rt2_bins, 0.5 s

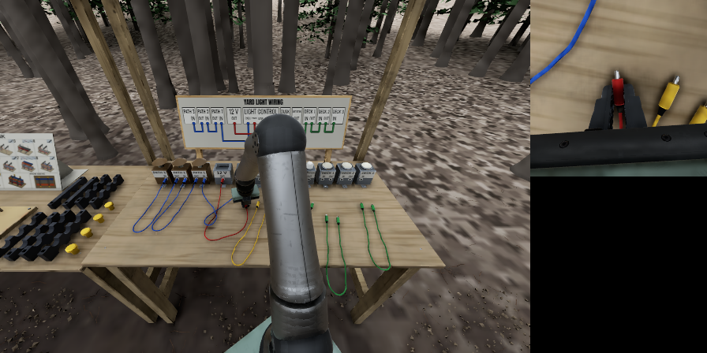R 558 -146 15, 25 -8 -97, -31 -95 0, 11. Head -33 39. Camera 5 104 665, 65 -42 -63, -54 -84 0

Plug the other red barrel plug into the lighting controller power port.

0 158 102 155 128 128 107 254 128 128
